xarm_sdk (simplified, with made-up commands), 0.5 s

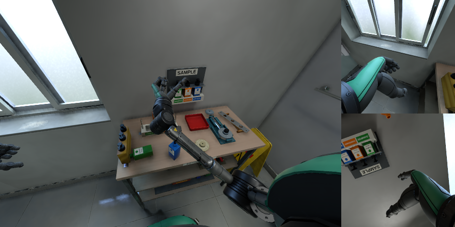R 532 -168 395, 56 -71 43, 83 46 -31, 96, tips 15 -12 123, 23 106 124, 6 106 125, -9 40 66, -21 39 59. L 417 396 253, 34 -47 -82, -82 -57 -1, 64, tips 15 -7 125, 21 -86 125, 4 -86 126, -13 -87 121, -27 -86 109. Base. Camera 102 -24 600, 72 -22 -65, -28 -96 1
right.set_servo_cartesian([532.2, -167.9, 394.7, -36.4, 58.0, -93.0])
right.set_gripper_position(850)
right.move_thumb(15.1, -12.3, 123.0)
right.move_index(23.3, 105.6, 124.3)
right.move_middle(5.9, 106.3, 125.3)
right.move_ring(-9.5, 40.3, 66.2)
right.move_little(-21.2, 38.9, 59.4)
left.set_servo_cartesian([417.3, 395.8, 253.3, -179.3, -35.0, -55.4])
left.set_gripper_position(565)
left.move_thumb(15.3, -7.3, 124.7)
left.move_index(21.3, -85.8, 125.2)
left.move_middle(3.8, -86.4, 125.5)
left.move_ring(-12.5, -87.0, 121.5)
left.move_little(-27.5, -86.4, 109.1)
base.move(0.0, 0.0, 0.0)

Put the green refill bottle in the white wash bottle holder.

right.set_servo_cartesian([539.7, -56.7, 288.7, -188.0, 68.2, -235.0])
right.move_thumb(14.9, -12.0, 123.1)
right.move_index(23.1, 105.6, 124.2)
right.move_little(-20.6, 38.9, 59.3)
left.set_servo_cartesian([417.2, 395.5, 253.2, -179.3, -35.1, -55.4])
left.set_gripper_position(564)
left.move_index(21.3, -86.0, 125.2)
left.move_middle(3.9, -85.9, 125.5)
left.move_ring(-12.5, -87.2, 121.5)
left.move_little(-27.4, -86.4, 109.1)
